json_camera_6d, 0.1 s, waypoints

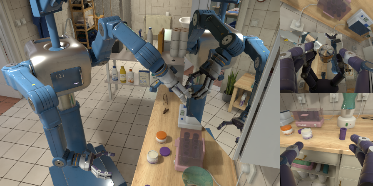R -143 349 979, 98 18 10, -1 54 -84, 102, tips 0 -60 145, 12 59 146, -12 59 146. L 172 -1 820, 62 54 57, -31 -50 81, 54, tips 0 37 145, 12 -34 146, -12 -35 146. Camera 1733, -1 -84 -54
{"right": {"position": [-0.143, 0.349, 0.979], "rotation": [0.200, -0.825, -0.528, -0.013, 0.537, -0.844], "gripper": 0.102, "thumb": [0.000, -0.060, 0.145], "index": [0.012, 0.059, 0.146], "middle": [-0.012, 0.059, 0.146]}, "left": {"position": [0.172, -0.001, 0.820], "rotation": [-0.723, 0.675, 0.144, -0.308, -0.501, 0.809], "gripper": 0.054, "thumb": [0.000, 0.037, 0.145], "index": [0.012, -0.034, 0.146], "middle": [-0.012, -0.035, 0.146]}}

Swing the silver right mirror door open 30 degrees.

{"right": {"position": [-0.142, 0.349, 0.978], "rotation": [0.200, -0.825, -0.528, -0.013, 0.537, -0.843], "gripper": 0.102, "thumb": [0.000, -0.061, 0.145], "index": [0.012, 0.059, 0.147], "middle": [-0.012, 0.060, 0.147]}, "left": {"position": [0.132, -0.029, 0.791], "rotation": [-0.728, 0.669, 0.150, -0.298, -0.505, 0.810], "gripper": 0.054, "thumb": [0.000, 0.036, 0.145], "index": [0.012, -0.035, 0.146], "middle": [-0.012, -0.036, 0.146]}}
